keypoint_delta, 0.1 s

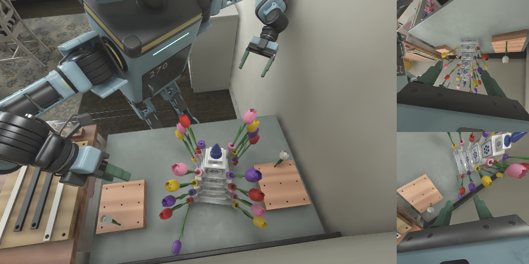R -216 449 155, 44 90 0, 89 -44 -13, 50. L 205 546 640, -45 57 -68, 83 -1 -56, 90. Base. Camera 853, -3 85 53, 100 3 0

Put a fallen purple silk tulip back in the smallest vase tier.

R500500500510495529491505471 B500500500
